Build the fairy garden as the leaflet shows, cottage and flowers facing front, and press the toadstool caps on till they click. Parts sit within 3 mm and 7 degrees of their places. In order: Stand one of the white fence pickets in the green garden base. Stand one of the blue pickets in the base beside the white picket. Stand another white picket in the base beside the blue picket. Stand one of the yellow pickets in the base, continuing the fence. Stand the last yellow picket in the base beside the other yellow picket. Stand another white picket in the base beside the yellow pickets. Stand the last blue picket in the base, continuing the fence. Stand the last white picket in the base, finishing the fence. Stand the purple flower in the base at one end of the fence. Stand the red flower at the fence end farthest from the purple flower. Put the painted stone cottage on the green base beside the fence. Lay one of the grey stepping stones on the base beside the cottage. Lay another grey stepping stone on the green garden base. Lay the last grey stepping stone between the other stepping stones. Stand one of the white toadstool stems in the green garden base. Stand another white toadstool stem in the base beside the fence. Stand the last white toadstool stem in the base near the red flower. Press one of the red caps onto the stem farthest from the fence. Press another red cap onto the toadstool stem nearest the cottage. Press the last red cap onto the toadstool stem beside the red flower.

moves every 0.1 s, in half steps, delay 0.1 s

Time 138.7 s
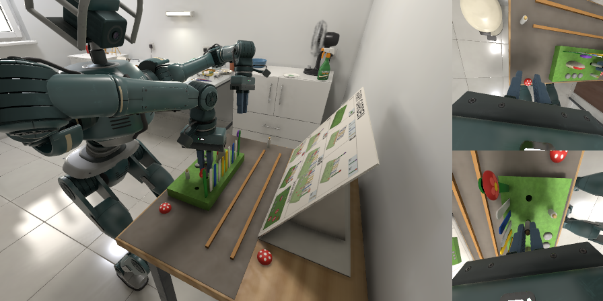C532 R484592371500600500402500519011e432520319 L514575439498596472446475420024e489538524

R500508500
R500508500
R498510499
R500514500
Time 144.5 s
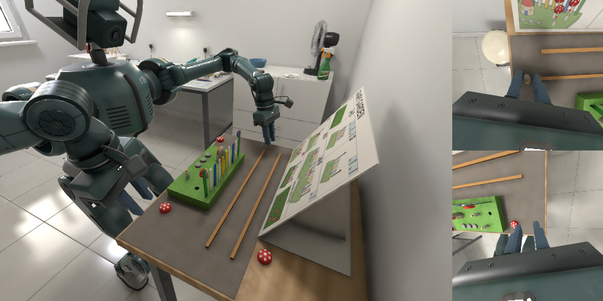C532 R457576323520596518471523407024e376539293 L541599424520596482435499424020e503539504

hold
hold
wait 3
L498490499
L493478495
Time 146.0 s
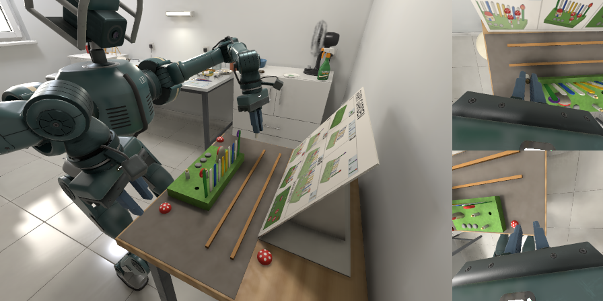C532 R457576323520596518470523407024e376539293 L524577406520596482435500424011e503525490

L435450432
L431464429
L427488423502500501500e488470420
L425512422e486478416
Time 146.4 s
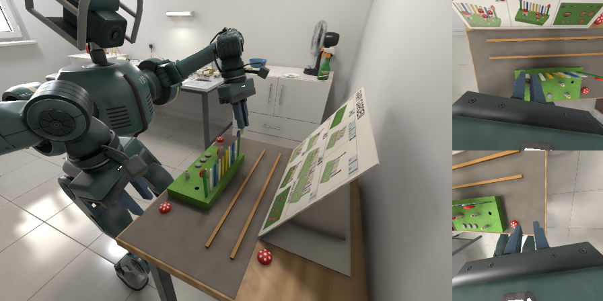C532 R457576323520596518470523407024e376539293 L509566391520596482435500424011e502518476

L427524423e485490418
L429530427e484498420
L426532425e478500413
L427534423e474504413
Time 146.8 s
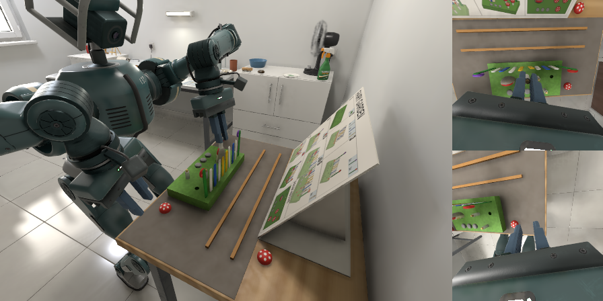C532 R457576323520596518470523407024e376539293 L493570374519597484435500424011e499515457

L439546434e476512424
L453556452
L473558473
L488552489
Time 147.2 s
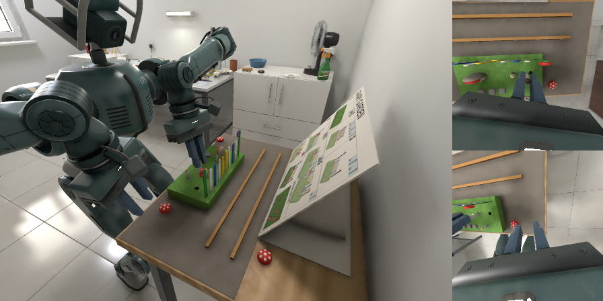C532 R457576323520596518470523407024e376539293 L480580360519597484435500424011e494517440

L497540498
L500522500
L500510500
hold
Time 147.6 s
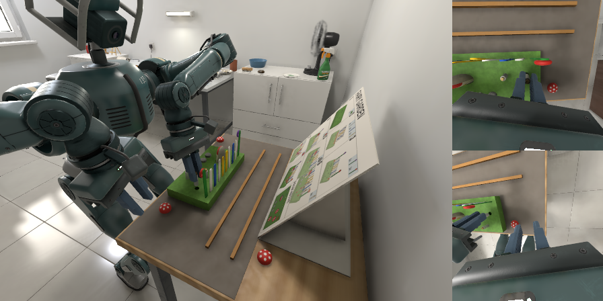C532 R457576323520596518471523407024e376539293 L478589359519597483435500424011e495521437

hold
hold
L502502501
L502506501
L500510500
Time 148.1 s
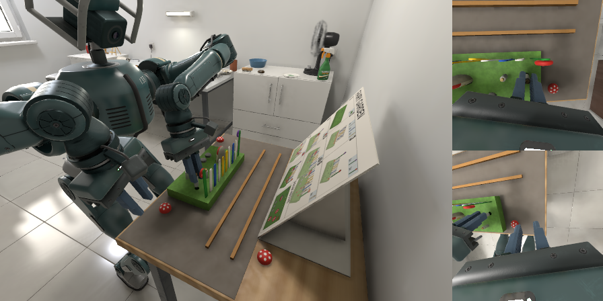C532 R457576323520596518471523407024e376539293 L479590359519597483435500424011e495521437

L500510500
L500508500
L500508500
L500508500
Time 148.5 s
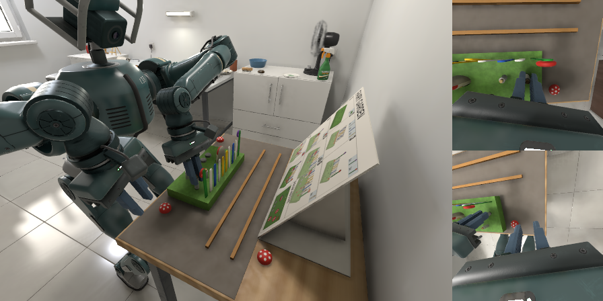C532 R457576323520596518471523407024e376539293 L479592359519597483435500424011e495522436

L500510500
L500512500
L500512500
L500510500
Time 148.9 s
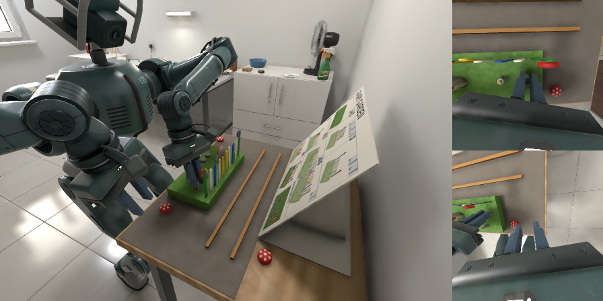C532 R457576323520596518471523407024e376539293 L479594359519597483435500424011e495523436

L500506500
L500502500500500500510
L500500500500500500508
hold
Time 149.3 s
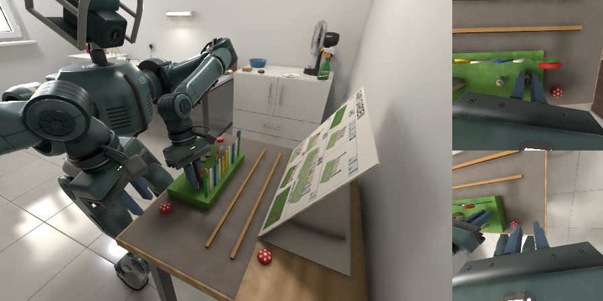C532 R457576323520596518471523407024e376539293 L479595359519597483435500424017e495523436

L500500500
hold
hold
hold
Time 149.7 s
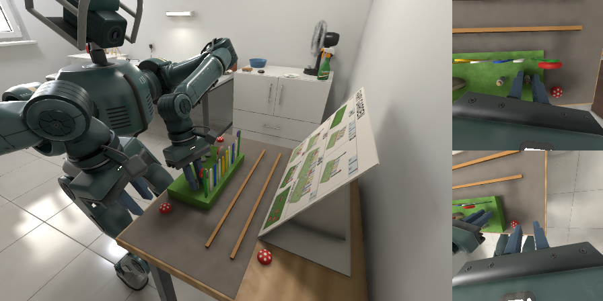C532 R457576323520596518471523407024e376539293 L479595359519597483435500424019e495523436

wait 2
L500492500
R500500503500498500519 L502484501
R500508510497492500500 L504470508
R501516520493484503500 L507462517499500502505
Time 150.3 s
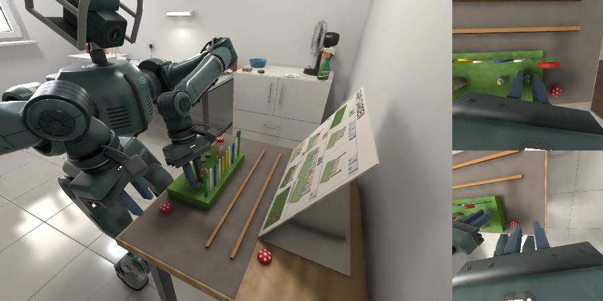C532 R457576323520596518471523407030e376539293 L479593359519597483435500424019e495523436

R501530540487470505500 L518462540498500503500
R501544557481456509500 L530466565497498505500e526482577
R503556571479446512500 L540472585496496509500e530486602
R503562576478440514500 L545474596496496509500
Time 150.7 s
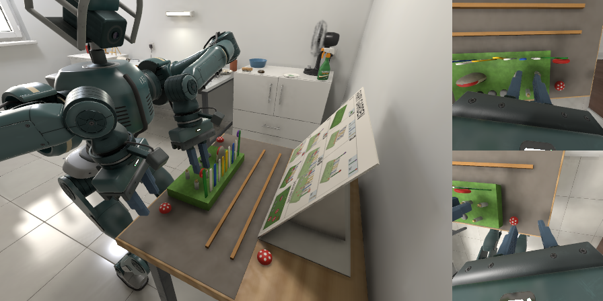C532 R458582331513598513491514401043e383538293 L482585367517597482435497424024e499519447

R501558567481446513500e584484513 L547476602496496509500
R501548550487460511500 L546476604496496509500
R501534530494478505500 L547478607496496509500
R500522514498490503500 L549482611496496509500
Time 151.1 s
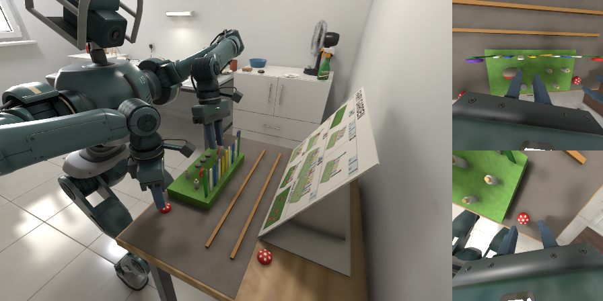C532 R458594345501600501529501404043e401535296 L492580389511597478438489422024e503520474

R499508504499496502500 L549488611497496510500
L550492606497496510500e474536616
L548494605497496510500e465536608
L546494604499496509500e462542598
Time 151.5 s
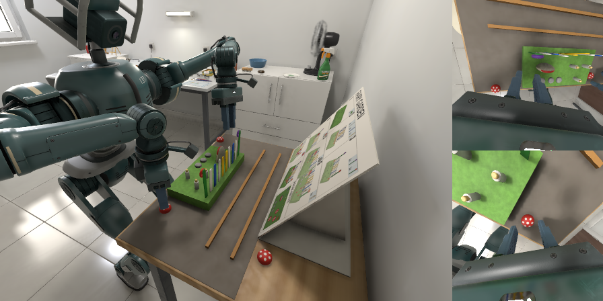C532 R458597347499600500533500406043e403535297 L502576413505597474441482421024e500528502

L545494598497496508500e461542583
L539496587497498508500e461536568
L529496562498498506500
L518498537
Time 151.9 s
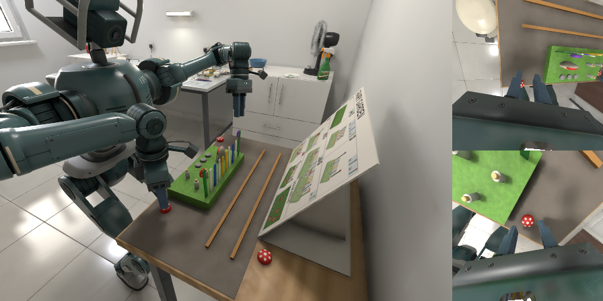C532 R458597347500600500533500406043e403535296 L511575434499596471444476421024e491536521

L508500516
L502500504502500501500
hold
hold
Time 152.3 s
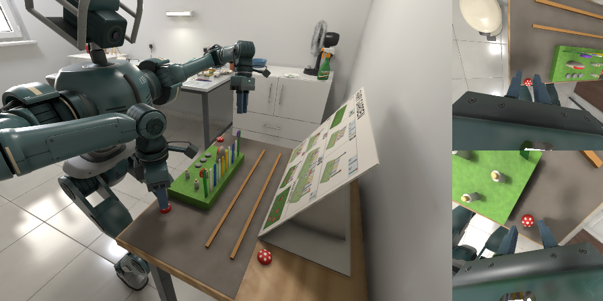C532 R458597347499600500533500406043e403535296 L514575439498596471445475420024e489538524

R500512500 L500500500
R500524500
R500532500
R500532500
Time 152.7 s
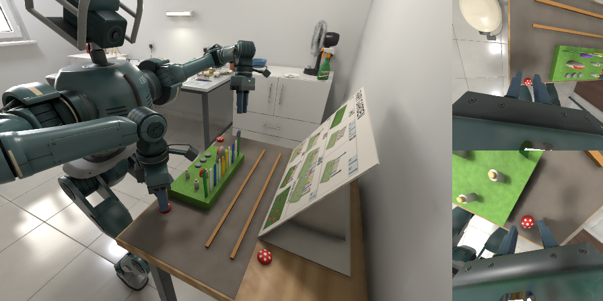C532 R458599347499600500533500406043e404537296 L514575439498596472445475420024e489538524

R500526500
R500518500
hold
hold
